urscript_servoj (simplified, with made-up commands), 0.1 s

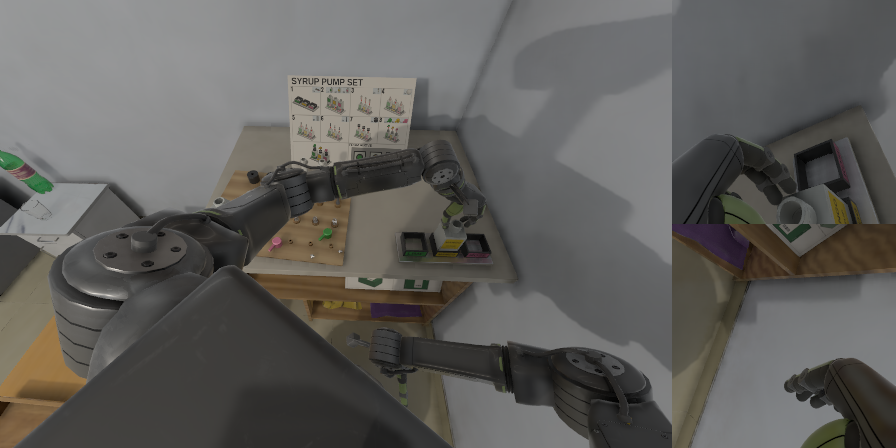R joints 56 2 -126 92 -135 94 -83, 242 -77 686, -36 -56 -75, 91 -4 -40, 96, tips 15 -12 123, 21 106 124, 4 106 125, -13 107 122, -28 104 102. L joints 57 23 -58 86 52 -65 12, 563 33 926, -1 -5 -100, -77 64 -2, 38, tips 15 -20 125, 24 -75 126, 6 -73 125, -10 -42 58, -22 -41 52. Torso joints 463. Base. Head 37 53. Camera 83 46 1424, 47 36 -80, 61 -79 0
right: servoj([0.9798, 0.0378, -2.1942, 1.6117, -2.3577, 1.6392, -1.4420])
right: rq_move(0)
right: set_thumb([0.015, -0.012, 0.123])
right: set_index([0.021, 0.106, 0.124])
right: set_middle([0.004, 0.106, 0.125])
right: set_ring([-0.013, 0.107, 0.122])
right: set_little([-0.028, 0.104, 0.102])
left: servoj([0.9887, 0.4095, -1.0176, 1.5025, 0.9146, -1.1274, 0.2135])
left: rq_move(153)
left: set_thumb([0.015, -0.020, 0.125])
left: set_index([0.024, -0.075, 0.126])
left: set_middle([0.006, -0.073, 0.125])
left: set_ring([-0.010, -0.042, 0.058])
left: set_little([-0.022, -0.041, 0.052])
set_torso([0.463])
set_base([0.000, 0.000, 0.0000])
set_head([0.6527, 0.9286])

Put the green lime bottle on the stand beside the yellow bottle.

left: servoj([1.0007, 0.4392, -0.9951, 1.5962, 0.8548, -1.2096, 0.3657])
left: rq_move(131)
left: set_thumb([0.015, -0.016, 0.124])
left: set_index([0.024, -0.078, 0.126])
left: set_middle([0.006, -0.078, 0.125])
left: set_ring([-0.010, -0.041, 0.062])
left: set_little([-0.021, -0.040, 0.056])
set_base([0.000, 0.000, -0.0001])
